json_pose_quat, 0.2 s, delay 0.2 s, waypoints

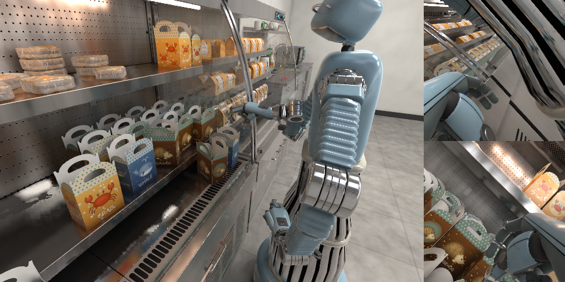R 389 44 1010, 47 -9 -88, 88 4 47, 41, tips 16 61 127, 25 118 128, 7 119 127, -10 63 72, -21 61 63. L 150 217 680, 17 -30 -94, -34 88 -34, 108, tips 16 -24 127, 25 -154 127, 7 -154 128, -9 -63 72, -20 -61 63. Camera 112 883 1354, 39 -81 -44, -90 -44 0
{"right": {"position": [0.389, 0.044, 1.010], "rotation": [0.205, 0.678, 0.692, 0.138], "gripper": 0.041, "thumb": [0.016, 0.061, 0.127], "index": [0.025, 0.118, 0.128], "middle": [0.007, 0.119, 0.127], "ring": [-0.010, 0.063, 0.072], "little": [-0.021, 0.061, 0.063]}, "left": {"position": [0.150, 0.217, 0.680], "rotation": [0.056, -0.186, 0.967, -0.164], "gripper": 0.108, "thumb": [0.016, -0.024, 0.127], "index": [0.025, -0.154, 0.127], "middle": [0.007, -0.154, 0.128], "ring": [-0.009, -0.063, 0.072], "little": [-0.020, -0.061, 0.063]}}

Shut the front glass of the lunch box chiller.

{"right": {"position": [0.389, 0.043, 1.010], "rotation": [0.202, 0.682, 0.689, 0.140], "index": [0.025, 0.117, 0.128], "middle": [0.006, 0.119, 0.127], "ring": [-0.009, 0.062, 0.071], "little": [-0.020, 0.061, 0.062]}, "left": {"position": [0.190, 0.215, 0.642], "rotation": [0.036, -0.189, 0.966, -0.174], "thumb": [0.016, -0.025, 0.126], "ring": [-0.009, -0.063, 0.071]}}
